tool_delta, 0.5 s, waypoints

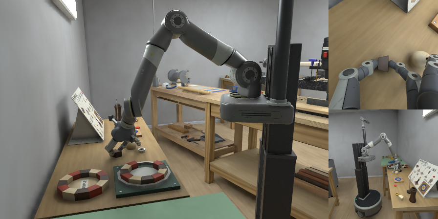R -238 453 1137, -38 84 40, 62 -9 78, 27, tips 0 -27 176, 30 120 162, 0 24 178, -30 122 160. Base. Camera 1366, 0 22 98, 100 2 0

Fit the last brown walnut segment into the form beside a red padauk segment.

R507501463504501494485t500502499i500497502m500496499r500492506
